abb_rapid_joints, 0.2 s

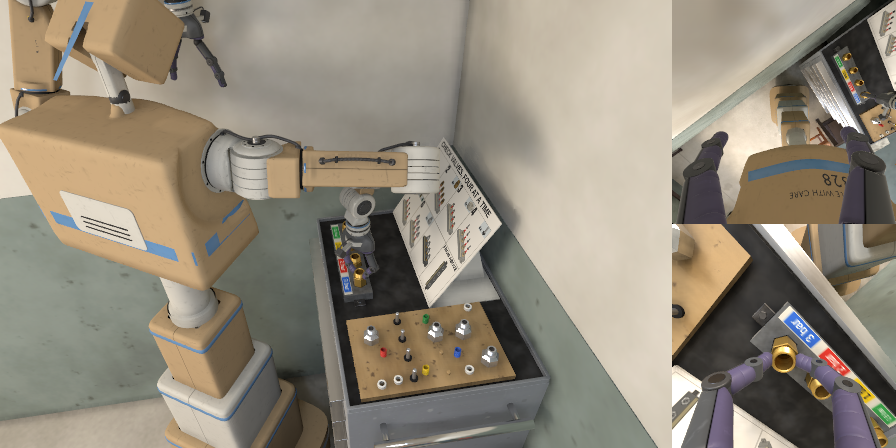R joints 80 64 -116 121 -61 -21 67, 251 -375 68, 0 0 -100, 26 97 0, 22, tips 0 -20 145, 0 19 146. L joints 167 -5 -128 87 -42 79 -79, 296 60 535, 0 0 -100, 0 -100 0, 126, tips 0 75 146, 0 -74 147. Torso joints 754. Base. Camera -552 -729 941, 69 36 -63, 42 -91 -6
T_ROB_R: MoveAbsJ [80.0,64.0,-115.6,120.6,-61.2,-20.8,67.4], vmax, fine, tool0;
T_ROB_R: g_MoveTo 22.4;
T_ROB_R: Set_thumb [0.0,-19.9,145.2];
T_ROB_R: Set_index [0.0,19.1,145.5];
T_ROB_L: MoveAbsJ [167.1,-4.6,-127.6,86.7,-41.8,78.9,-79.1], vmax, fine, tool0;
T_ROB_L: g_MoveTo 126.1;
T_ROB_L: Set_thumb [0.0,74.6,146.0];
T_ROB_L: Set_index [0.0,-74.1,146.5];
Set_torso [753.7];
Set_base [0.0,0.0,0.0];

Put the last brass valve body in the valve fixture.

T_ROB_R: MoveAbsJ [78.7,63.4,-115.7,119.4,-59.8,-21.4,66.5], vmax, fine, tool0;
T_ROB_R: g_MoveTo 7.8;
T_ROB_R: Set_thumb [0.0,-6.3,140.2];
T_ROB_R: Set_index [0.0,-0.9,137.6];
